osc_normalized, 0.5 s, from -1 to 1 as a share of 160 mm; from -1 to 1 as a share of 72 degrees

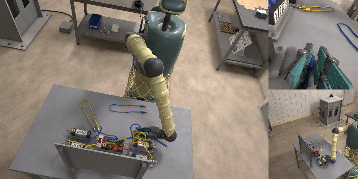R 689 -102 30, -24 -85 -47, -96 27 0, 13. Base. Camera 1301 -244 1299, -61 5 -79, -6 99 11

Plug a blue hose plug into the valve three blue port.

[-0.006, -0.072, 0.505, 0.092, -0.033, -0.050, 0.87, 0.000, 0.000, 0.000]
